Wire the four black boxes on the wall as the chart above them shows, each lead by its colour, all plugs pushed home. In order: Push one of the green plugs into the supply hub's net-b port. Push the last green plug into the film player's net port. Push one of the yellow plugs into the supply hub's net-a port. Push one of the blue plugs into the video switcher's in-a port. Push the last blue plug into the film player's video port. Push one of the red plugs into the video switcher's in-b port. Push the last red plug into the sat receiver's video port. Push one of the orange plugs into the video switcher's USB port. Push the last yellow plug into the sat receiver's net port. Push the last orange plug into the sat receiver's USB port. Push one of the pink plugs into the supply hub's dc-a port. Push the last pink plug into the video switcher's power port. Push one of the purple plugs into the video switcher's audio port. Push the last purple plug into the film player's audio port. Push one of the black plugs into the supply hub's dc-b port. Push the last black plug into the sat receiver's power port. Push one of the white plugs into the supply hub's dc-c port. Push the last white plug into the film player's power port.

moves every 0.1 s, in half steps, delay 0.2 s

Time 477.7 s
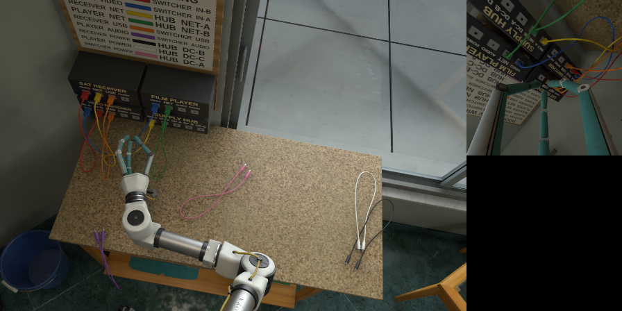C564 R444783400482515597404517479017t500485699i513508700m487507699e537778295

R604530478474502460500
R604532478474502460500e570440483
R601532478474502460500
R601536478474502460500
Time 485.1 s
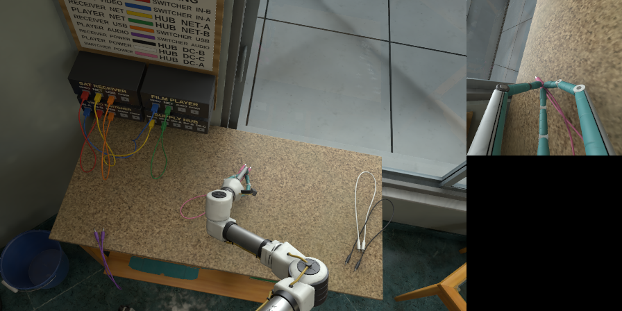C564 R539838396537567564466574442005t500487699i507501699m493501699e567753287

R486482495500498500500
R471466493501496501500e508482500
R450442490503492506500
R434426483505490507500
R421410482506490508500
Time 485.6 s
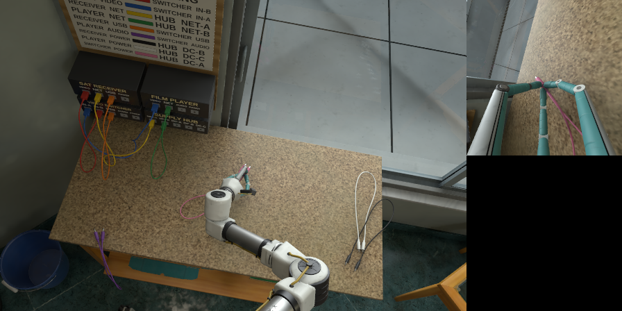C564 R537836396537567564466574442005t500487699i507501699m493501699e567752287

R414404481505488510500
R413402480505488510500
R413402480505488510500
R410406480506486508500
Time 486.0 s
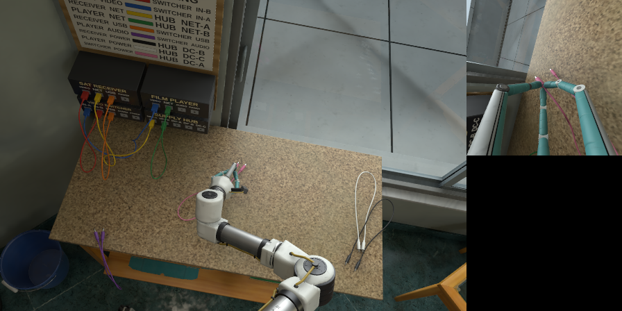C564 R525822394529567569466574442005t500487699i507501699m493501699e569747287

R409412482506486508500e499474513
R403434479506486511500e492484517
R396456478508486512500e484498521
R386484474506484514500e478516521
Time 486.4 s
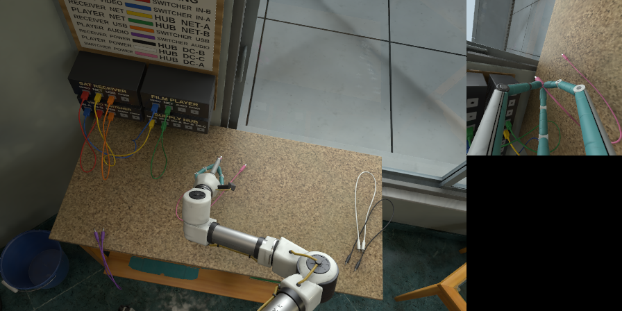C564 R509806390519566573467574442005t500487699i507501699m493501699e569743289

R380500475508482512500e471528523
R379512476508480512500e467534521
R383518480508482512500e466538520
R401518496508484512500e467532519
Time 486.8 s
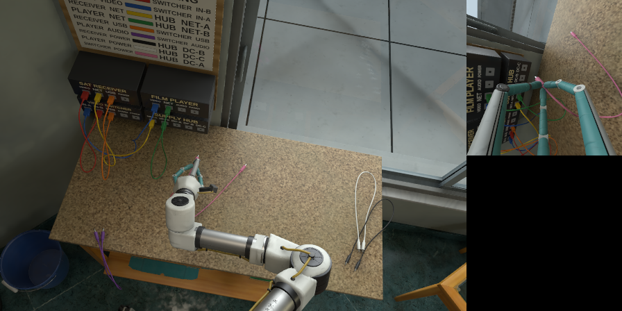C564 R489801386507564576466574441005t500487699i507501699m493501699e565745294

R424520515505488510500
R457518539505492507500
R481518553
R495514553
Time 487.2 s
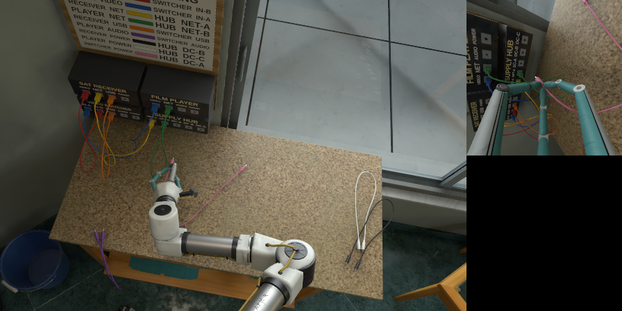C564 R470804385495561579467574441005t500487699i507501699m493501699e558750298

R502510542
R500504524
hold
hold
